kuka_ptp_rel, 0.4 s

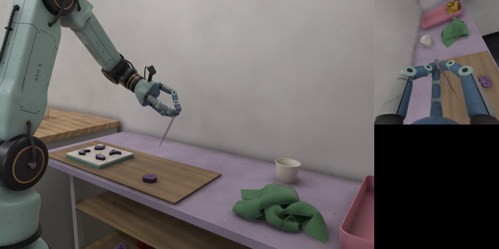R joints -24 2 115 -68 79 -88, 420 -55 202, 29 -83 -48, -66 19 -73, 4, tips 0 -8 145, 13 9 147, -6 2 145. Torso joints 149. Camera -215 -677 357, 72 65 -22, 67 -74 1

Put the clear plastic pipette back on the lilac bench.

PTP_REL {A1 13.91, A2 2.46, A3 -4.56, A4 -4.43, A5 -11.54, A6 -5.58}
GRIP(0.0)
